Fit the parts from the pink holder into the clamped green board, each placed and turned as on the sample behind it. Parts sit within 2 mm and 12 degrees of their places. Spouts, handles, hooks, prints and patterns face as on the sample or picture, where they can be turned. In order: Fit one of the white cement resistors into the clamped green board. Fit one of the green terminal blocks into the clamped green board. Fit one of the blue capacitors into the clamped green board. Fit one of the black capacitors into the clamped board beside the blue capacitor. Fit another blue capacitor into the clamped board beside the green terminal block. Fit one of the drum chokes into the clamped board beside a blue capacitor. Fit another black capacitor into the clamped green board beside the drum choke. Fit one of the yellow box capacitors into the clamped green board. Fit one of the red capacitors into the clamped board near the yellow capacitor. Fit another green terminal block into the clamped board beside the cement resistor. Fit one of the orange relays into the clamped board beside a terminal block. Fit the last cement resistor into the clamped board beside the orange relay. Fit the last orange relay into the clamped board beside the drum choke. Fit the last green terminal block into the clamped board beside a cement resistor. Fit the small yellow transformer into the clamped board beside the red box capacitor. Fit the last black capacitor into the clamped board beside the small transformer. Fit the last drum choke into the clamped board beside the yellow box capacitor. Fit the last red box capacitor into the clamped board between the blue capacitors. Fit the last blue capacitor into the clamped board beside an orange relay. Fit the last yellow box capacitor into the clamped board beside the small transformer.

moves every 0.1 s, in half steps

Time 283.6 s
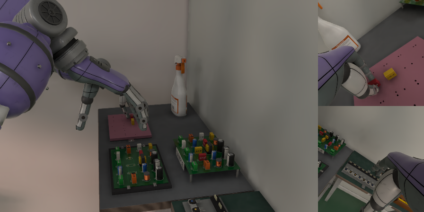C521 R476565394500600500599500517096t515488623i521606624m504606625r487607622e431556329 L469627550504600501402505481002t515466625i516441626m506456574r490460566e369576563

L500502500t500495500i501506500
Lt500499499i500502499
Lt501493497i502508497m500500499r500500499
Lt501486495i502514494m500500497r500500497
L500498500t502482494i503516494
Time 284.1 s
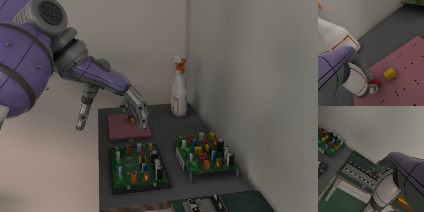C521 R476565394500600500599500517096t515488623i521606624m504606625r487607622e431556329 L469628550504600501402504481000t515464624i516444625m506456572r490460564e369576563

L500488500t502483494i503516494m500500497r500500497
L500474500m500500497r500500497
L500460500m500500497
L499452497498498499500m500500497r500500497
L502454487498494499500
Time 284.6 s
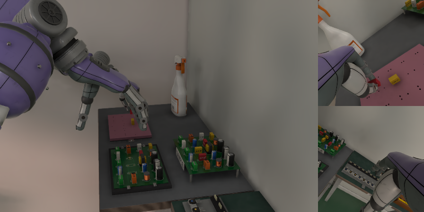C521 R476565394500600500599500517096t515488623i521606624m504606625r487607622e431556329 L468620550505600501402505480000t515463624i518443626m506456568r490460560e369575563

L503462471500486500500i501517493m500500497r500499497
Re500502500 L507474444502474501500e537484499
L510486419500462500500t503485495m500500497r500499498e561478496
L512490401500454500500
L509498395500452500500i503516493m500499498r500499499
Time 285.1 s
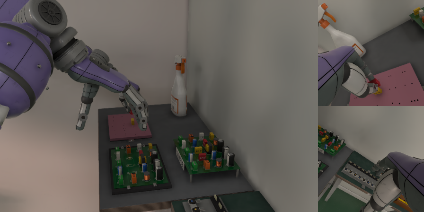C521 R476564394500600500599500517096t515488623i521606624m504606625r487607622e431556329 L470614531504600502413505452000t515463624i516444625m506456564r490458557e381571562

L510500390500450500500
L512500391500448500500e637468449
L512500391500448500500
L513498390500448500500e638468413
Re500504500 L511502389499448502500e625454397
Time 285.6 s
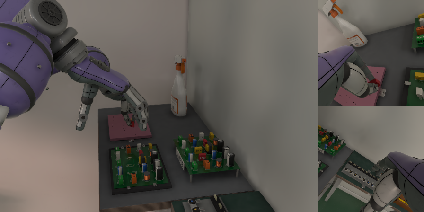C521 R476565394500600500599500517096t515488623i521606624m504606625r487607622e431556329 L473614506503600504439505421000t515464624i516444625m506455563r490458556e416564548

L513500390499448502500e608440382
L512496391500448500500e590436370
L510500390500448500500e574440361
L510502390500450500500e556448359
L512500391500450500500e544468363
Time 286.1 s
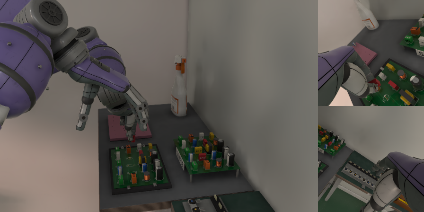C521 R476565394500600500599500517096t515488623i521606624m504606625r487607622e431556329 L476614474501600505487505401000t515464624i516444625m506455563r490458556e438549514

L511504396500452500500e534488370
L510510405498456499500e527510387
L509518424498466499500
L505526447498476499500e517540451
L504534473500488500500e516548477
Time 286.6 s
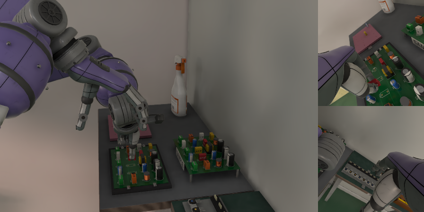C521 R476564394500600500599500517096t515488623i521606624m504606625r487607622e431555328 L478618454499600505519505402000t515464624i516444625m506455563r490458556e445552488

L501538491500496500500e512550496
L500536500e509540508
L500526500e505528506
L500514500
hold
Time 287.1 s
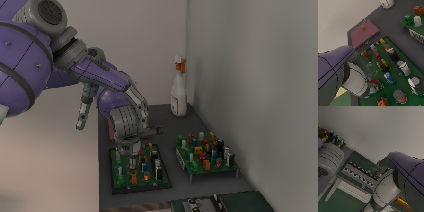C521 R476564394500600500599500517096t515488623i521606624m504606625r487607622e431555328 L478625454499600505519505402000t515464624i516444625m506455563r490458556e448561488

hold
hold
L500502500500494500500
L500506500500490500500
L500510500
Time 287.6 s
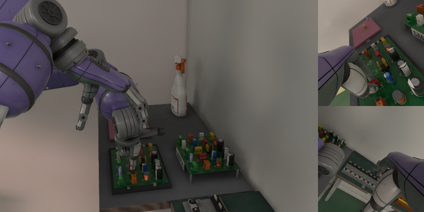C521 R476565394500600500599500517096t515488623i521606624m504606625r487607622e431555328 L478626454499600505524505403000t515464624i516444625m506455563r490458556e448562487

L500510500
L500512500
L500512500
Lt503483494i503515494r500499499e501512506
hold
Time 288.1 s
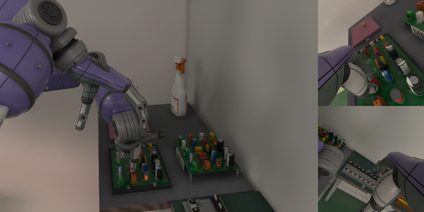C521 R476565394500600500599500517096t515488623i521606624m504606625r487607622e431556328 L478628454499600505523505403000t516463624i517444625m506455563r490457556e448564487

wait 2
L500502500t502488496i501512496
L500500500t501496499i500504499
Lt500501500i500499500
Lt500501500
Lt500502500i500499500
Lt500502500i500498500
Lt500504500i500496500
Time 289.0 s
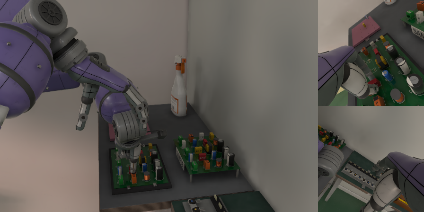C521 R476565394500600500599500517096t515488623i521606624m504606625r487607622e431556329 L478628454499600505523505403003t515466624i517441626m506455563r490457555e448565488

hold
Li499497500m500501505r500502504
L500496500m500500506r500503506
L500486500i498499500m500500506r500503507
L500474500t500501500i499499500m500499504r500501506e496476499
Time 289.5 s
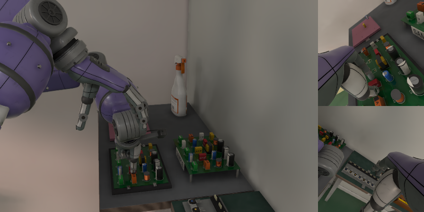C521 R476565394500600500599500517096t515488623i521606624m504606625r487607622e431556329 L478627454499600505524505403008t515469624i516437626m506455569r490460561e448564488

L501464503500498500500i499499500m500500502r500500504e493464500
L500458510m500500502r500500503e491458506
L498464530m500500502e485448521
L499474555499498502500r500500501e482442534
L499484579499494502500m500500502e479452556
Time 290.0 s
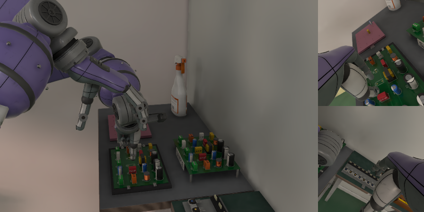C521 R476565394500600500599500517096t515488623i521606624m504606625r487607622e431556328 L478618460499600505525505403009t515470624i515436626m507455572r490460566e445552491

L498490598500494500500e478468575
L497496607500494500500m500501501e477482583
L497498610500492500500e473490586
L498500608500492500500m500501501e471494577
L497500610500494500500
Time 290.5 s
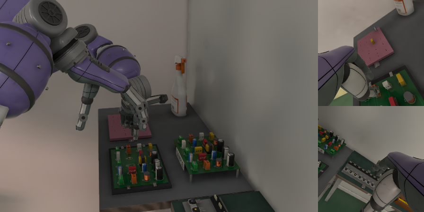C521 R476565394500600500599500517096t515488623i521606624m504606625r487607622e431556328 L477617488499600504531504405009t515470624i515436626m507456574r490460566e438547512

L497498607500494500500
L497500607500494500500
L498500608500494500500
L498500608500494500500
L497500610500492500500
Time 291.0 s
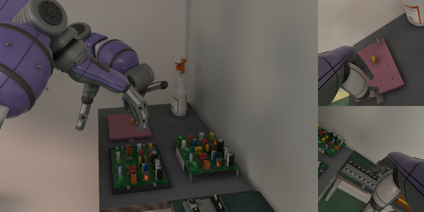C521 R476565394500600500599500517096t515488623i521606624m504606625r487607622e431556329 L477617513499600503536503407008t515470624i515436626m507456574r490460566e428549531

L497500607502492501500
L497500607503494499500
L497500610501494498500e463508540
L497502610500494500500e467518538
L498504605500494500500e472526534
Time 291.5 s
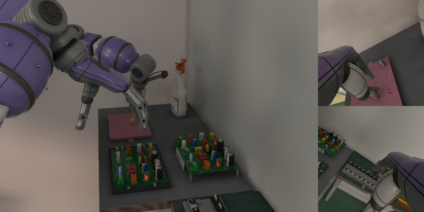C521 R476564394500600500599500517096t515488623i521606624m504606625r487607622e431555328 L476616545498600503542503409008t515470624i515436626m507456574r490460566e418552542

L497510595500494500500
L497512578501496498500
L498512552
L501510527501498498500
hold
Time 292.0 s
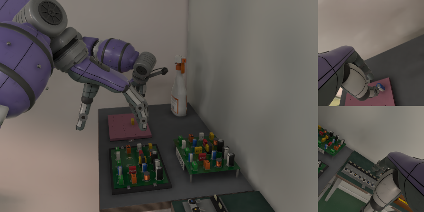C521 R476565394500600500599500517096t515488623i521606624m504606625r487607622e431556329 L475619562498600502545503411008t515470624i515436626m507456574r490460566e414557547

L501502503
hold
hold
L501510498502502501500
L501520498
L499526497
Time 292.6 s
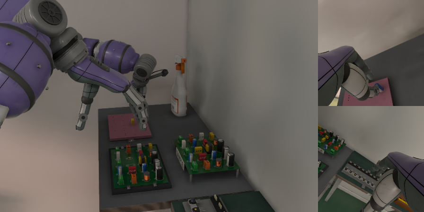C521 R476565394500600500599500517096t515488623i521606624m504606625r487607622e431556329 L475621563498600503544504411008t515470624i515436626m507456574r490460566e415558547

L498526499
L500520500
L500514500t500498500i500504500
L500508500t500496500i501506500
L500504500t500496500i501506500
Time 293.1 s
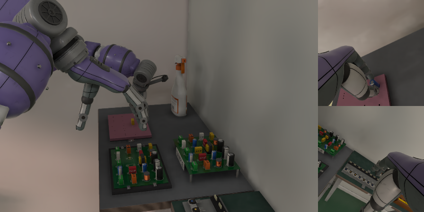C521 R476565394500600500599500517096t515488623i521606624m504606625r487607622e431556329 L475626562498600503544504410005t515468624i516439626m507456574r490460566e415560547

L500502500t500496500i501506500
Lt499500500i500502499
Lt500494498i501508497m500500499r500500499
Lt501487496i502514495m500500497r500500497
L500498500t502483494i503518493
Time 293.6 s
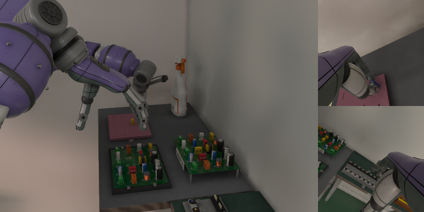C521 R476565394500600500599500517096t515488623i521606624m504606625r487607622e431556329 L475627563498600503544504410001t515466624i516442626m507456573r490460565e415560547

L500488500m500500497r500500497
L501474498m500500497r500500497
L501458498m500500497r500500497e495476497
L499450497500502500500m500500497r500500497
L498454492500510500500
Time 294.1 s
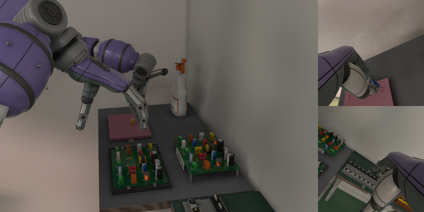C521 R476564394500600500599500517096t515488623i521606624m504606625r487607622e431555328 L475618562498600503544504410001t515465624i516443625m507456569r490460560e414556547

L498468482502520501500m500500497r500499497e482492509
L501476464500538500500e477500516
L501484450500552500500m500500497e469502520
L498492440500562500500m500500497r500499499e467512523
L498498436500566500500e468514522
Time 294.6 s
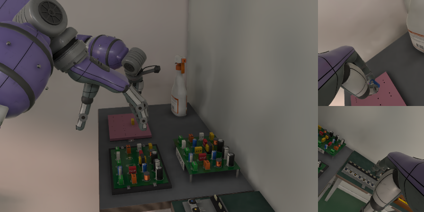C521 R476565394500600500599500517096t515488623i521606624m504606625r487607622e431555328 L475613552500600504509504400001t515465624i516443625m507456564r490459557e408556551

L498500433500568500500e468518522
L499498434500568500500m500499499r500499499e469518520
L498502436499568502500
L499502434497568501500e470522518
L498500433497568501500
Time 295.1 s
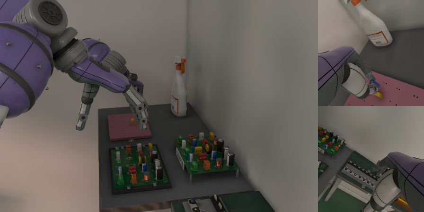C521 R476565394500600500599500517096t515488623i521606624m504606625r487607622e431556328 L475613535502600504449504414001t515465624i516443625m507455563r490457556e400560556

L498500436500568500500
L498500436500568500500
L499500434498568499500
L498500436497568501500
L498500436499568502500e488502504
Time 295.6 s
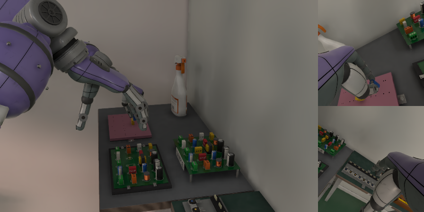C521 R476565394500600500599500517096t515488623i521606624m504606625r487607622e431556328 L475613517504600502408504461001t515465624i516443625m507455563r490457556e395564558

L498502436499566502500e491496503
L499502434498566499500
L499500434498568499500
L500500437497568501500
L501500435499568502500
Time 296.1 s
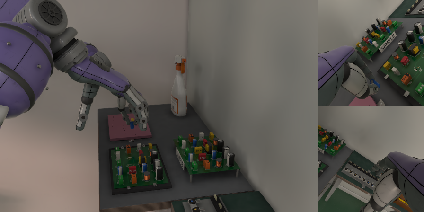C521 R476565394500600500599500517096t515488623i521606624m504606625r487607622e431556329 L474613500504600500402504521001t515465624i516443625m507455563r490457556e395564558

L500500437499568502500e527496489
L499500434500568500500e535492485
L500502437498568499500e539496483
L500506437498566499500
L500510440500564500500
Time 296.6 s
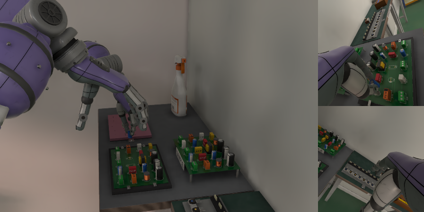C521 R476565394500600500599500517096t515488623i521606624m504606625r487607622e431556329 L474613483503600497433504574001t515465624i516443625m507455563r490457556e405563554

L499516453500550500500
L499524466500536500500
L500532483500520500500
L500538493
L500536500
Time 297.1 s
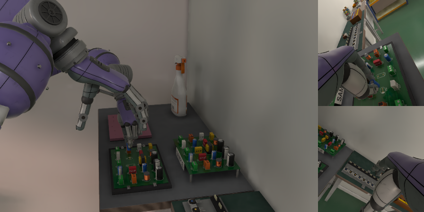C521 R476565394500600500599500517096t515488623i521606624m504606625r487607622e431556329 L474620475502600497456504590001t515465624i516443625m507455563r490457556e412568551

L500528500
L499516502
hold
hold
hold
L502504501e501494498
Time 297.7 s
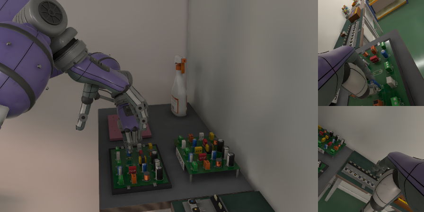C521 R476565394500600500599500517096t515488623i521606624m504606625r487607622e431556329 L474624475502600497456504589001t515465624i516443625m507455563r490457556e413569551

L504508501
L503508499500502500500
L500510500
L500510500t503484494
L500512500
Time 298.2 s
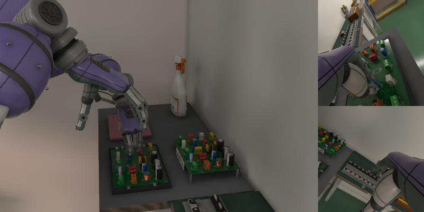C521 R476565394500600500599500517096t515488623i521606624m504606625r487607622e431556328 L475626475502600497456504590001t516465624i516443625m507455563r490457556e413570550

hold
hold
Lt502488496i502513495
L500500500t500496499i500504499
Lt500501500i500499500
Lt500501500i500499500
